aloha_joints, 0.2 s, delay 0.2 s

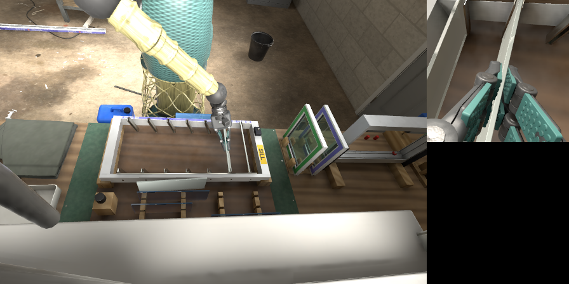R joints 123 -5 55 116 55 48 145, 603 274 865, 56 31 -77, 5 -94 -34, 5. Torso joints 563. Base. Camera 1126 93 1648, -56 13 -82, 2 99 15
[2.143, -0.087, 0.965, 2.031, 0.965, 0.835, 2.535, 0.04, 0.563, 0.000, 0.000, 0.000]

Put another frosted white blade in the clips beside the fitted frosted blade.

[2.142, -0.083, 0.967, 2.030, 0.970, 0.828, 2.532, 0.20, 0.563, 0.000, 0.000, 0.000]
